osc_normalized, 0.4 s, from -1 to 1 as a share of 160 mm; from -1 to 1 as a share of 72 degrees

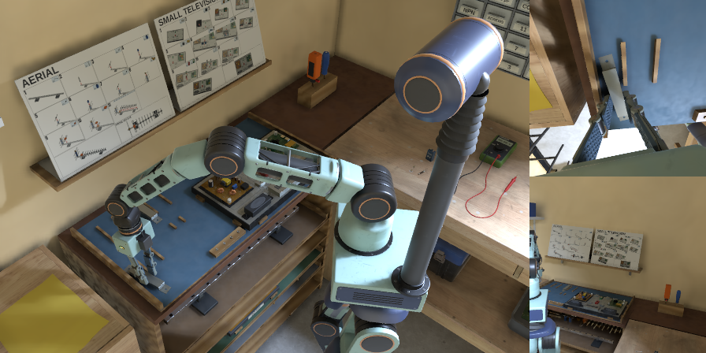R 623 40 41, -12 6 -99, -39 -92 -1, 25. Base. Camera 173 936 1299, 9 -73 -68, -99 -14 1

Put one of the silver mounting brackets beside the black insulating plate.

[-0.003, -0.003, 0.119, 0.000, 0.000, 0.000, 1.00, 0.000, 0.000, 0.000]
